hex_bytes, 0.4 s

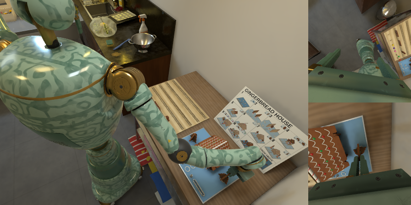R 402 812 229, 0 100 -1, 47 0 -88, 6. L -431 422 842, 0 100 0, 96 0 -29, 110. Base. Camera 942, 3 77 64, 100 -3 0

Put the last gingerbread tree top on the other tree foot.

8047FF8E0800800800EFA800800800800800800000800800800
